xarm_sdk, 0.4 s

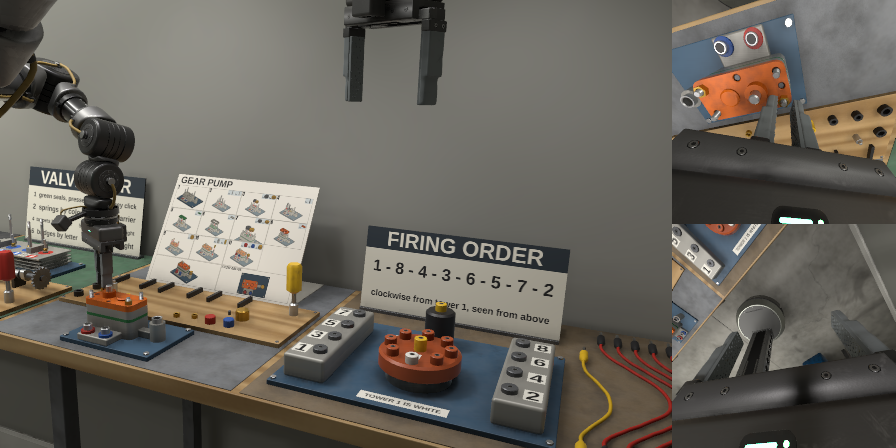R 499 -389 486, 0 0 -100, 0 -100 0, 110. L 381 309 95, 0 0 -100, -5 100 0, 17. Camera 36 -891 484, 60 77 -22, 79 -61 3
right.set_servo_cartesian([499.3, -388.9, 486.4, -180.0, 0.0, 0.0])
right.set_gripper_position(850)
left.set_servo_cartesian([381.1, 308.7, 95.4, 179.8, 0.0, -177.2])
left.set_gripper_position(134)

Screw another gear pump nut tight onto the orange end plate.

right.set_servo_cartesian([499.1, -389.2, 486.3, -180.0, 0.0, -0.1])
left.set_servo_cartesian([380.6, 308.6, 95.8, 179.9, -0.1, -122.5])
